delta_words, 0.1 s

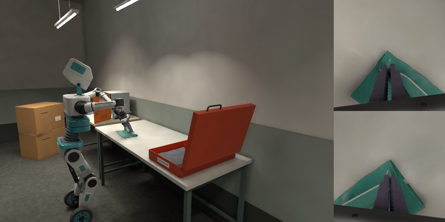R -377 639 2204, 39 90 20, -19 30 -94, 4. L -478 641 2392, 38 90 21, 91 -32 -27, 8. Base. Camera 1512, 0 19 98, 100 -1 0

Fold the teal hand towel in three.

R left 1 down 1 tipaway 0 close 3 L down 1 tipaway 0 open 1 B500500500
